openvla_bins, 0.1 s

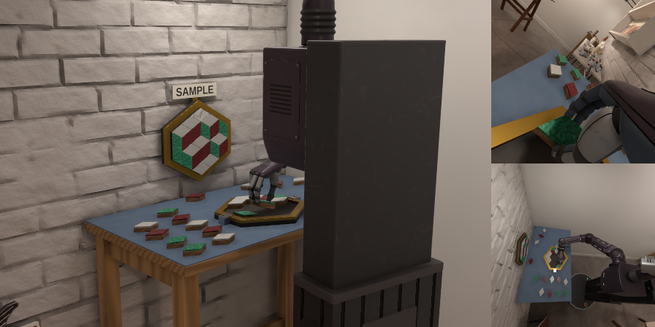R 44 97 1602, -18 98 5, -71 -9 -70, 32, tips 13 15 105, 20 60 105, 5 59 105, -8 34 50, -18 33 45. Base. Camera 494, 0 -98 -21

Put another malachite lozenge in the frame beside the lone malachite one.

128 135 129 129 124 127 54 128 128 128 128 128 128 128 128 128 128 128 128 128 128 128 128 128 128
